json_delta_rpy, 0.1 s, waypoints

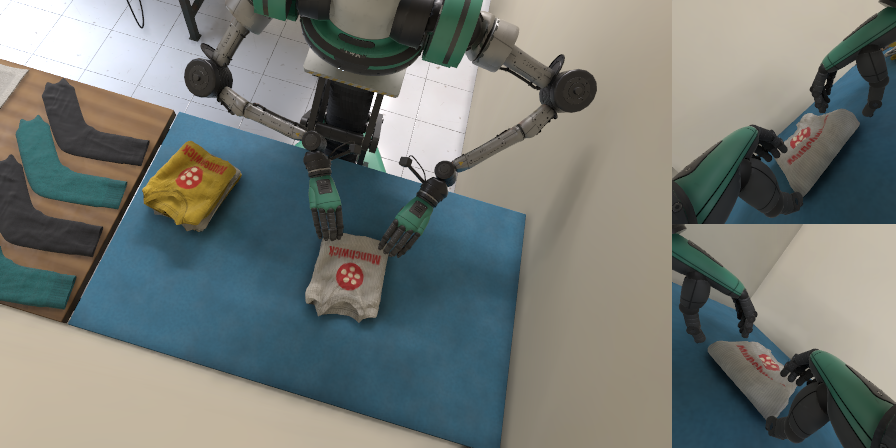R 481 70 60, 46 26 -85, 75 39 53, 59, tips 15 10 124, 21 84 125, 4 84 125, -12 84 121, -27 87 110. L 474 220 59, 50 -20 -85, -78 32 -53, 59, tips 15 -10 125, 21 -84 125, 4 -84 126, -12 -85 121, -28 -87 109. Base. Camera 847 87 1031, -36 -1 -93, -27 96 9

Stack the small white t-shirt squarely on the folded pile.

{"right": {"position": {"x": 0.9, "y": 0.5, "z": -1.4}, "thumb": {"thumb_x": 0.0, "thumb_y": -0.1, "thumb_z": 0.0}, "index": {"index_x": -0.1, "index_y": -0.5, "index_z": -0.1}, "middle": {"middle_x": 0.1, "middle_y": -0.5, "middle_z": -0.1}, "ring": {"ring_x": 0.0, "ring_y": -0.5, "ring_z": 0.0}, "little": {"little_x": 0.1, "little_y": 0.0, "little_z": 0.0}}, "left": {"position": {"x": 1.2, "y": -0.3, "z": -2.5}, "rotation": {"roll": 0.7, "pitch": 0.9, "yaw": 0.0}, "thumb": {"thumb_x": 0.0, "thumb_y": 0.2, "thumb_z": 0.0}, "index": {"index_x": 0.0, "index_y": -0.2, "index_z": 0.0}, "middle": {"middle_x": 0.0, "middle_y": -0.2, "middle_z": 0.0}, "ring": {"ring_x": 0.0, "ring_y": -0.2, "ring_z": 0.0}, "little": {"little_x": 0.1, "little_y": -0.1, "little_z": 0.0}}, "base": {"forward": 0.4, "left": 0.0, "turn_left": 0.0}}
